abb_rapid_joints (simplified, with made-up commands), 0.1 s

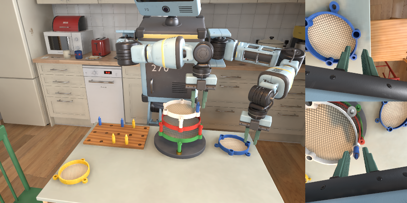R joints 109 -11 -86 71 -88 95 -99, 424 139 325, 1 0 -100, -1 100 0, 30. L joints 97 70 -101 112 81 -74 24, 402 375 160, 0 0 -100, 34 94 0, 26. Torso joints 488. Base. Camera 1178 65 673, -90 -13 -41, -14 99 0
T_ROB_R: MoveAbsJ [108.7,-10.9,-85.6,70.6,-87.8,94.7,-99.0], v10, fine, tool0;
T_ROB_R: g_MoveTo 29.7;
T_ROB_L: MoveAbsJ [97.3,70.1,-101.2,112.0,80.6,-74.5,23.6], v10, fine, tool0;
T_ROB_L: g_MoveTo 25.7;
Set_torso [488.2];
Set_base [0.0,0.0,0.0];

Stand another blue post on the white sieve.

T_ROB_R: MoveAbsJ [112.5,-11.1,-82.6,69.1,-85.1,98.2,-99.6], v300, fine, tool0;
Set_base [-0.1,0.0,0.0];
